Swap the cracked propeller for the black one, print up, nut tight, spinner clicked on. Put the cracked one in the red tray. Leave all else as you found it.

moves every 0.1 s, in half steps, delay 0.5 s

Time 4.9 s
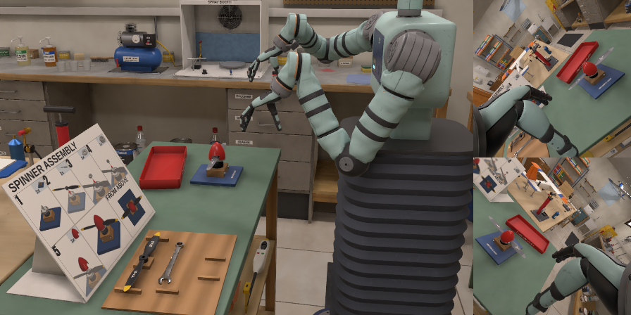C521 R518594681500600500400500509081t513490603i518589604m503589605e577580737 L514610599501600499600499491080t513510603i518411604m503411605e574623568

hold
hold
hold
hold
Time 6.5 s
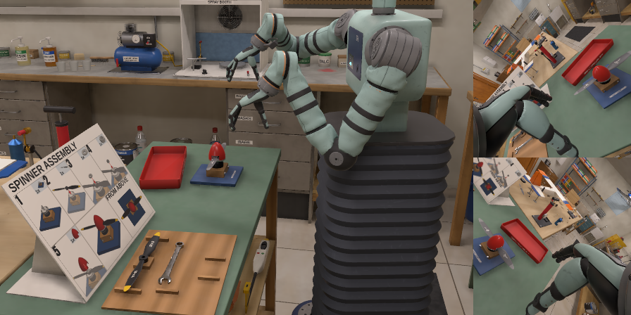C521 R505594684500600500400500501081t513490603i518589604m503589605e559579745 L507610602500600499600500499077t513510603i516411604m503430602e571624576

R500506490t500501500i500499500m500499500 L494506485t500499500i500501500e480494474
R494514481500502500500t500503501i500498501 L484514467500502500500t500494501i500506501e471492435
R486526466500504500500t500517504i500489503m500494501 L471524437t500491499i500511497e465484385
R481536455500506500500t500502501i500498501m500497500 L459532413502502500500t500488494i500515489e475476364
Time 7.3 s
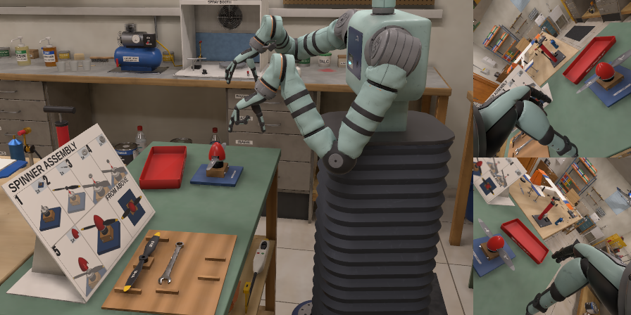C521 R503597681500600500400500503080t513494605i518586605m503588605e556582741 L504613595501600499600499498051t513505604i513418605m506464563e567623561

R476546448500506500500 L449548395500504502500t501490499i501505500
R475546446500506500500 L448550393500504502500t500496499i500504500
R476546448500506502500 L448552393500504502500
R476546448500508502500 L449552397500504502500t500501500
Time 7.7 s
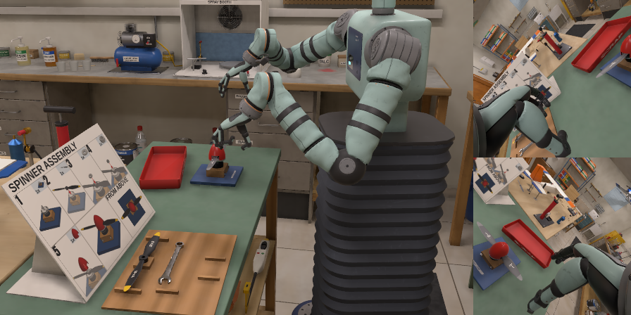C521 R497607670500600500400500508080t513494604i518585605m503586605e550590730 L492622573501600499600499495028t513490592i513435592m506464563e569617537

R476546448500508502500 L451554396t500499500
R474546451499506502500 L451556396499504502500t500501500i500501500
R475544453499506502500 L452558398t500496499i501505498m500500498
R479540456 L452558400499502504500t500498500i500499500m500500499
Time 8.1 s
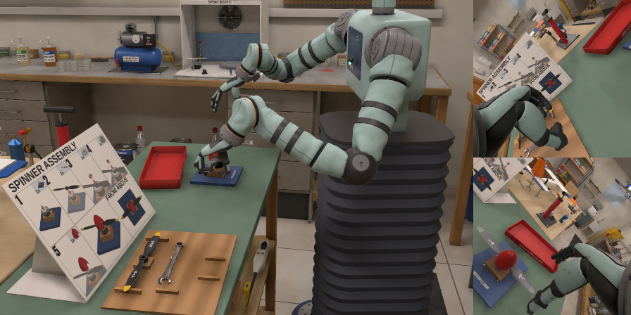C521 R491617659501600501401500512080t513493604i518586605m503586605e546596719 L480632550501600500600499492016t514482590i514441592m506464563e571612526

R486530466500504500500 L454558406501504504500i500498500
R491518479 L457554413
R498508490 L471542437
L486526464496500501500
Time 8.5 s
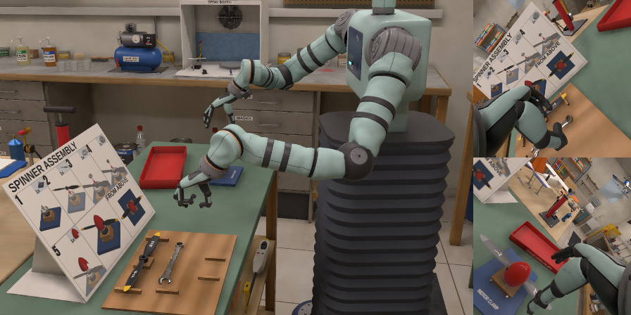C521 R484627648500600501402500518080t513493604i518586605m503586605e543599707 L468644527501600500599499489015t514481590i514443591m506464563e565606523

R504500499 L494514485
hold
hold
hold
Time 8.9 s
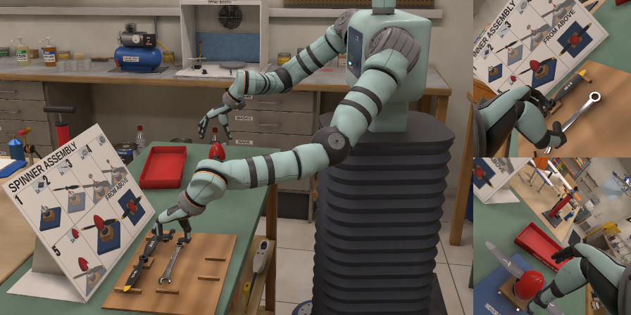C521 R482632643500600501402500520080t513493604i518586605m503586605e542600702 L459655509500600502599500487014t514479590i514442591m506464562e550596526

hold
hold
R503502497 L508502500
hold
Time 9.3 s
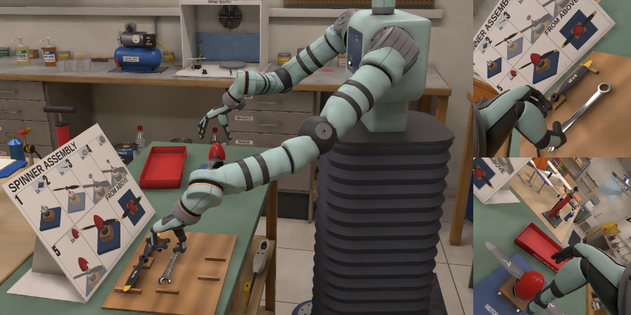C521 R482632643500600501402500520080t513493604i518586605m503586605e542600702 L458656507500600500599500487014t514479590i514441591m506464562e547594528

R505500497
hold
hold
hold
hold
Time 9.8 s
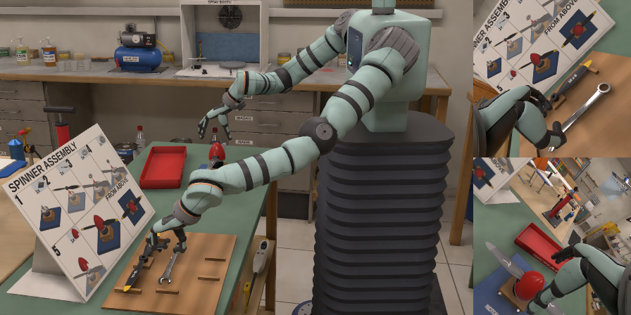C521 R482632643500600501402500520080t513493604i518586605m503586605e542600702 L458657508500600500599500487014t514479590i514441591m506464562e547594527

Re495500505 Le495506505
Re493506506 L504498499e498516500
R501498498e493512504 L504500499e500520498
Re491514504 Le501522496
R503498497e491518504 L504500499e501528494
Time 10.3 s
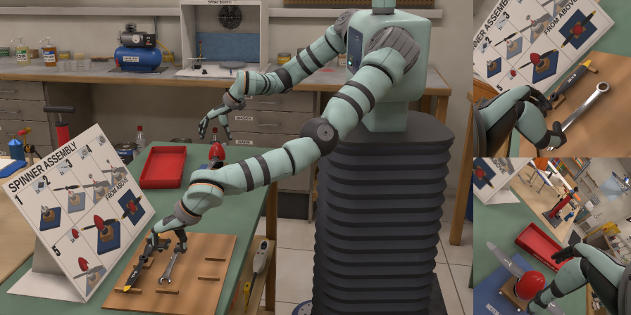C521 R482632643500600501402500520080t513493604i518586605m503586605e542600702 L458657507500600500599500487014t514479590i514441591m506464562e547594527

Re488524503 Le500530492
Re488526501 Le500532490
Re486528501 L504500499e500534490
Re484530500 Le498536490
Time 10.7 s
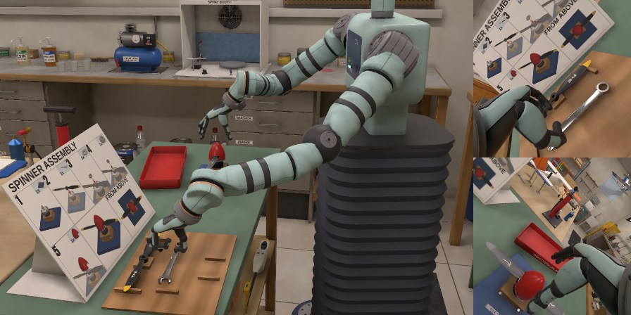C521 R482632643500600500402500520080t513493604i518586605m503586605e541603702 L458656508500600500599500487014t514479590i514441591m506464562e550600526

Re483532498 Le494536491
R503498497e483534496 Le494534491
Re483532496 Le491532490
Re481532496 Le489532490
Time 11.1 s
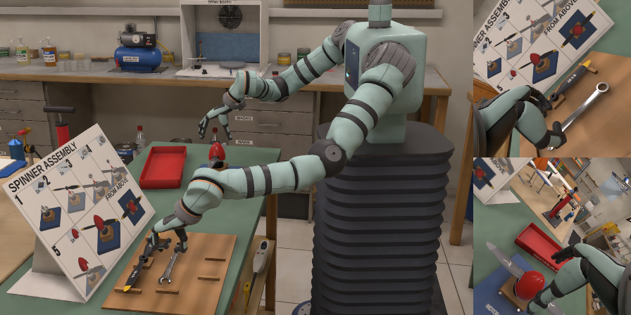C521 R482632643500600500402500520080t513493604i518586605m503586605e538610701 L458656508500600500599500487014t514479590i514441591m506464562e552608522

Re480534494 Le489532490
Re480534492 L502500500e488532491
Re478530495 Le488530491
R505498497e475524500 Le486530491
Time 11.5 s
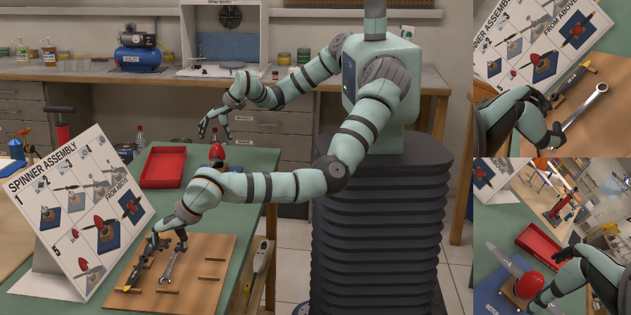C521 R482631643500600500402500520080t513493604i518586605m503586605e535618700 L458656508500600500599500487014t514479590i514441591m506464562e553617519

Re469514507 Le486530491
Re462496521 Le484530491
R505498497500500500500e459484528 Le484528491
R505498497e467484524 L504504499502502500500e484524491
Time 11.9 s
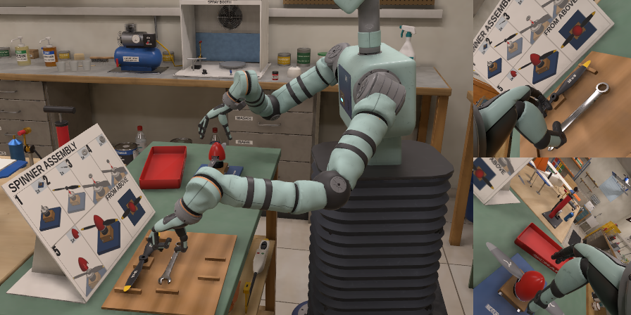C521 R482632643500600500402500519080t513493604i518586605m503586605e530625697 L458656508500600500599500487014t514479590i514441591m506464562e553624515

Re477494516 L503504497e485518495
R505498497e486502509 Le485514499
R505500497e493508506 L503504497
Re497514503
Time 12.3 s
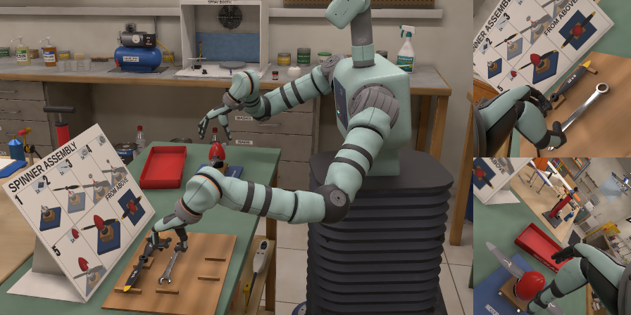C521 R482632643500600501402499520080t513493604i518586605m503586605e521623701 L458656508500600500599500487014t514479590i514441591m506464562e552631512

hold
hold
R503502497
hold
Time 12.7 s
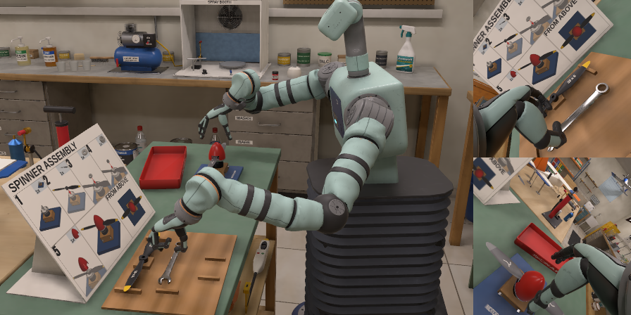C521 R482632643500600500402500520080t513493604i518586605m503586605e516618705 L458656508500600500599500487014t514479590i514441591m506464562e552635510

hold
R503510497
R501520498e512540499
R500536500e518554498
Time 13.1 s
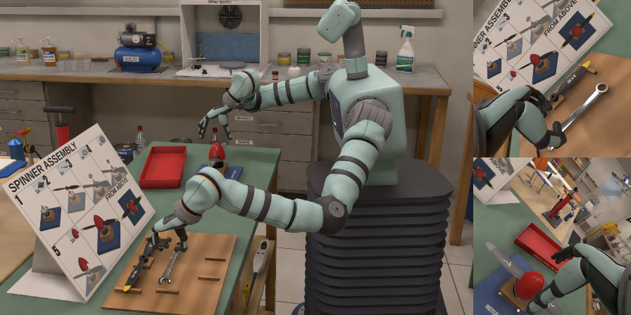C521 R482632643500600500402500519080t513493604i518586605m503586605e515618705 L458656508500600500599500487014t514479590i514441591m506464562e551635509

R500548500e526568496
R501550498e528564498
R503548497e525550502
R505536497e518532506
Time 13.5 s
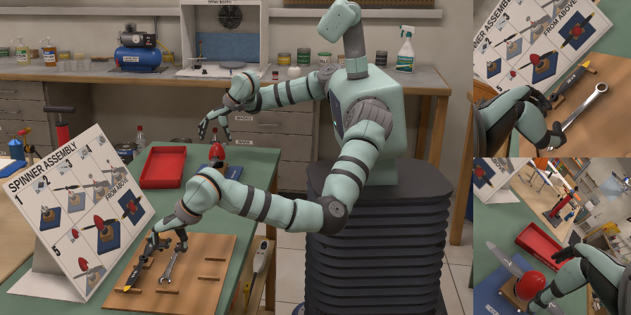C521 R481634643500600500402500520080t513493604i518586605m503586605e516621705 L458656508500600500599500487014t514479590i514441591m506464562e551636509

R505522497e510518508
Re506510507
hold
R505500497
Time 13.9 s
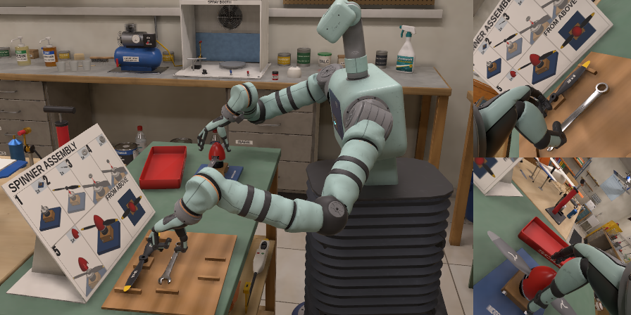C521 R481645644500600500402500519080t513493604i518586605m503586605e520631704 L458656508500600500599500487014t514479590i514441591m506464562e551635510

hold
hold
hold
hold
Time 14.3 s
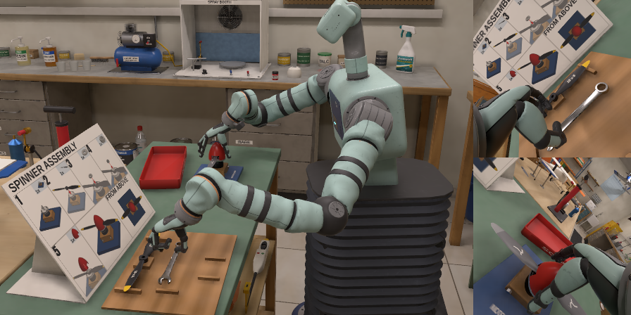C521 R481648644500600500402500519080t513493604i518586605m503586605e521632705 L458656508500600500599500487014t514479590i514441591m506464562e551636509

R505498497
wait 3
Rt500504500i500497500m500495500
hold
Ri500497500m500495500
Ri500496500m500495500
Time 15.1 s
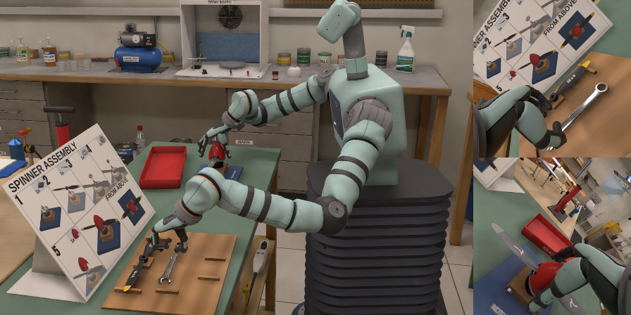C521 R481648644500600500402500519080t513493604i518586605m503586605e521632705 L458656508500600500599500487014t514479590i514441591m506464562e551636509

Rt500497500m500495500
Ri500497499m500495500
Ri500497500m500495500
Ri500496500m500495500
Ri500495500m500495500
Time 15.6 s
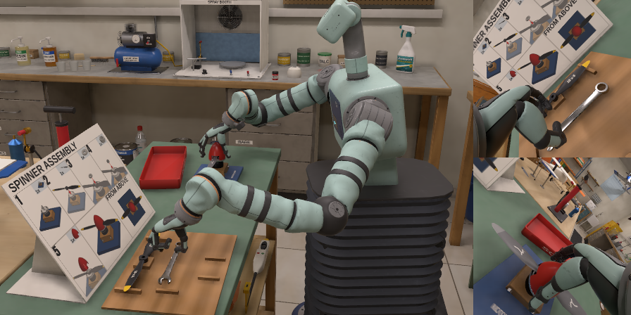C521 R481648644500600500402500519071t513497605i518581606m503580605e521632705 L458656508500600500599500487014t514479590i514441591m506464562e551636509

Rm500495500
Ri500496500m500495500
Ri500495500m500495500
Ri500495500m500495500
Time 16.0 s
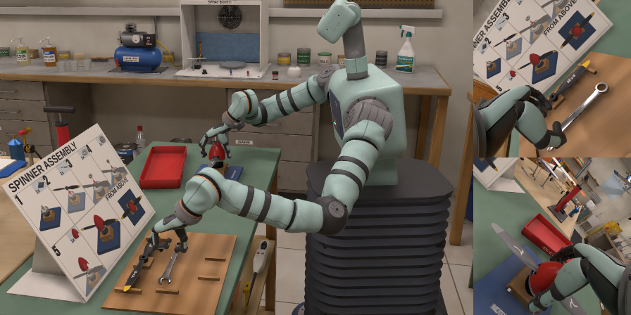C521 R481648644500600500402500519069t512493604i518576606m504574605e521632705 L458656508500600500599500487014t514479590i514441591m506464562e551636509

Ri500495500m500495500
Ri500495500m500498500
Ri500495500m500501500
Ri500495500m500501500
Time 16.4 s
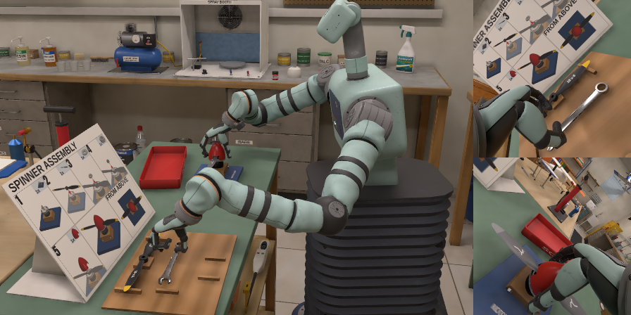C521 R481648644500600500402500519064t512493604i518571605m504568605e521632705 L458656508500600500599500487014t514479590i514441591m506464562e551636509

Rt500504501i500498500m500498500
Rt500513502i500493499m500495499
Rt501523502i500487497m500492498
Rt501528500i499483495m500490497
